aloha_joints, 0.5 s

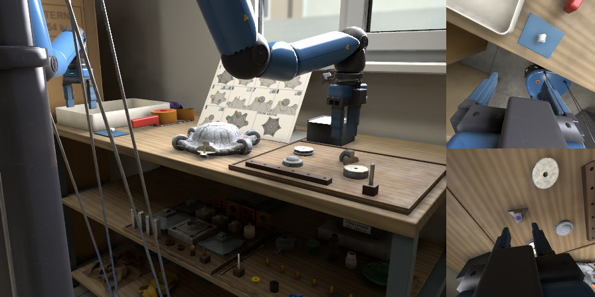R joints 31 19 82 0 -101 89, 486 -456 87, 0 0 -100, -87 50 0, 46. L joints 29 10 101 0 -111 -29, 438 414 121, 0 0 -100, 0 -100 0, 94. Torso joints 734. Base. Camera -498 -594 296, 87 43 -25, 44 -90 -1
[0.506, 0.173, 1.757, 0.001, -1.929, -0.504, 1.00, 0.535, 0.332, 1.430, 0.003, -1.763, 1.556, 0.49, 0.734, 0.000, 0.000, 0.000]

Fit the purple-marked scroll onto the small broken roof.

[0.506, 0.173, 1.757, 0.001, -1.929, -0.504, 1.00, 0.542, 0.335, 1.389, 0.001, -1.723, 1.601, 0.49, 0.734, 0.000, 0.000, 0.000]
